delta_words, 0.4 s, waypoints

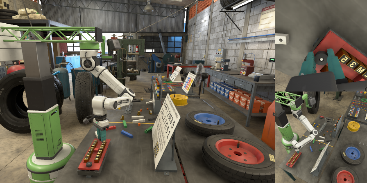R -213 521 885, 0 100 0, 69 0 -72, 26. Base. Camera 588, 0 25 97, 100 -1 0

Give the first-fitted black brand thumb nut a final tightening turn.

R right 0 cw 40 close 26 B500500500
